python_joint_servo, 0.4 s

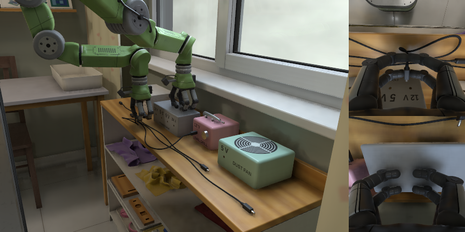R joints -26 27 19 32 28 -93 -38, 539 30 80, 1 0 -100, -4 100 0, 20, tips 18 -18 128, 18 18 129, -18 18 129, -18 -19 129. L joints -13 -5 7 85 147 103 70, 403 126 31, 3 0 -100, 1 100 0, 0, tips 18 6 130, 18 -4 129, -18 -11 130, -18 12 130. Torso joints 843. Base. Camera -24 -915 436, 46 83 -33, 88 -48 1
right.servo_j([-0.460, 0.473, 0.325, 0.566, 0.481, -1.619, -0.662])
right.gripper.move(0.020)
right.move_thumb(0.018, -0.018, 0.128)
right.move_index(0.018, 0.018, 0.129)
right.move_middle(-0.018, 0.018, 0.129)
right.move_ring(-0.018, -0.019, 0.129)
left.servo_j([-0.221, -0.094, 0.117, 1.490, 2.573, 1.794, 1.227])
left.gripper.move(0.000)
left.move_thumb(0.018, 0.006, 0.130)
left.move_index(0.018, -0.004, 0.129)
left.move_middle(-0.018, -0.011, 0.130)
left.move_ring(-0.018, 0.012, 0.130)
torso.move(0.843)
base.move(0.000, 0.000, 0.000)

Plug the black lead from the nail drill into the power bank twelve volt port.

right.servo_j([-0.459, 0.496, 0.284, 0.541, 0.465, -1.577, -0.679])
right.gripper.move(0.000)
right.move_thumb(0.018, -0.010, 0.126)
right.move_index(0.018, 0.006, 0.124)
right.move_middle(-0.018, 0.006, 0.125)
right.move_ring(-0.018, -0.006, 0.125)
left.servo_j([-0.218, -0.093, 0.120, 1.491, 2.571, 1.801, 1.221])
left.move_thumb(0.018, -0.009, 0.119)
left.move_index(0.018, 0.017, 0.112)
left.move_middle(-0.018, 0.011, 0.113)
left.move_ring(-0.018, -0.011, 0.114)
torso.move(0.841)
